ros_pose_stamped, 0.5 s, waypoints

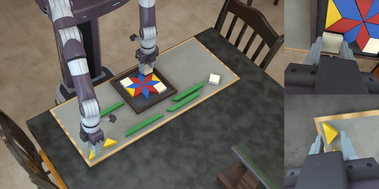R 637 -359 48, 13 -8 -99, -99 -5 -13, 42. L 411 62 58, 0 0 -100, 0 -100 0, 44. Base. Camera 1433 -733 1488, -50 38 -78, 58 82 3
right_pose: {position: {x: 0.6372, y: -0.3587, z: 0.0477}, orientation: {x: -0.721, y: 0.688, z: -0.076, w: 0.014}}
right_gripper: {position: 0.0415}
left_pose: {position: {x: 0.4109, y: 0.0617, z: 0.0575}, orientation: {x: -1.000, y: 0.000, z: 0.001, w: 0.002}}
left_gripper: {position: 0.0435}
base: {forward: 0.0000, left: 0.0000, turn_left: 0.000}

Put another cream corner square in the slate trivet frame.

right_pose: {position: {x: 0.6394, y: -0.3601, z: 0.0319}, orientation: {x: -0.725, y: 0.684, z: -0.076, w: 0.015}}
left_pose: {position: {x: 0.4145, y: 0.0588, z: 0.0470}, orientation: {x: -1.000, y: 0.000, z: 0.001, w: 0.002}}
left_gripper: {position: 0.0374}
base: {forward: 0.0001, left: 0.0001, turn_left: 0.000}
